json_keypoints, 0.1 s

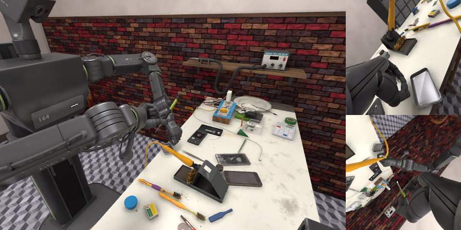R 544 63 301, 62 75 -23, -78 57 -25, 0, tips 15 32 89, 15 52 91, 6 38 53, -8 35 48, -17 33 45. L 456 274 30, 9 -5 -99, -87 47 -11, 0, tips 14 -34 91, 16 -43 92, 6 -37 54, -8 -36 48, -18 -34 44. Camera 762 -319 558, -40 78 -48, 89 46 0
{"right": {"points": [470.1, -26.6, 329.2, 552.3, 57.6, 303.7, 536.7, 69.0, 298.6], "thumb": [14.6, 32.4, 89.3], "index": [14.9, 51.6, 91.1], "middle": [5.5, 37.8, 53.4], "ring": [-8.0, 35.4, 48.0], "little": [-16.8, 32.7, 45.0]}, "left": {"points": [445.3, 280.6, 149.6, 447.6, 279.1, 29.2, 465.0, 269.6, 31.3], "thumb": [14.4, -33.7, 90.7], "index": [16.2, -43.0, 91.6], "middle": [5.8, -37.0, 54.4], "ring": [-8.4, -35.8, 48.3], "little": [-18.2, -34.2, 44.3]}}

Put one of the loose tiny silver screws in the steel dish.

{"right": {"points": [470.4, -26.9, 328.9, 552.8, 57.2, 303.5, 536.9, 68.7, 298.3], "thumb": [14.9, 35.7, 88.0], "index": [15.5, 47.6, 89.5], "middle": [5.5, 37.8, 53.3], "ring": [-8.1, 35.6, 47.6], "little": [-16.6, 33.1, 45.0]}, "left": {"points": [433.1, 264.1, 139.7, 435.9, 261.1, 19.3, 451.7, 249.1, 21.7], "thumb": [15.5, -38.7, 87.8], "index": [17.2, -37.9, 88.9], "middle": [5.8, -37.1, 54.3], "ring": [-8.4, -36.0, 48.1], "little": [-17.9, -34.3, 44.3]}}
